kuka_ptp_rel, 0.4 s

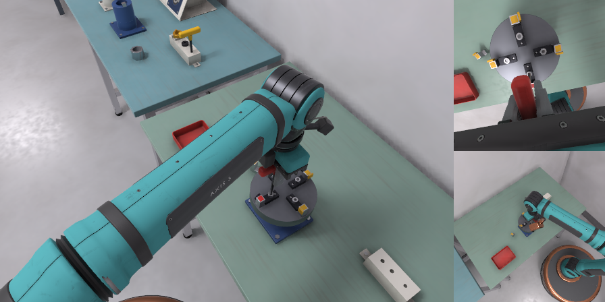R joints -12 -13 103 0 90 -164, 515 94 199, 0 0 -100, -8 -100 0, 17. Camera 209 -169 779, 35 51 -78, 82 -57 0

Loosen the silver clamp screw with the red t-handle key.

PTP_REL {A1 -0.07, A2 -0.02, A3 -0.34, A4 -0.15, A5 0.37, A6 45.52}
GRIP(0.2)
